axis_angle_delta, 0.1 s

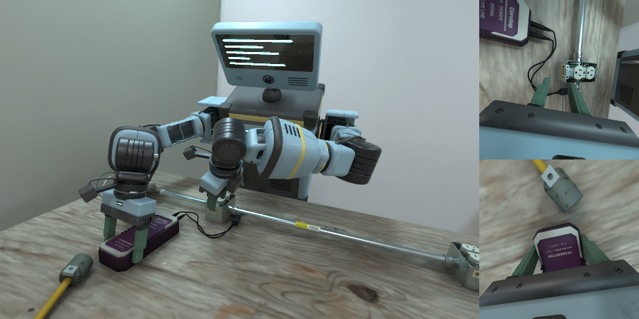R 674 -164 24, 20 -3 -98, -11 -99 0, 78. L 483 -32 92, -41 -28 -87, -91 18 37, 37. Base. Camera 1044 216 379, -91 -31 -27, -34 94 7

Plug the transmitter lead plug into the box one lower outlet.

right position: 0.0 0.0 0.0; rotation: 0.10 0.99 -0.12 0.5; gripper: 6.8
left position: -0.5 0.6 0.1; rotation: 0.55 0.35 0.75 19.9
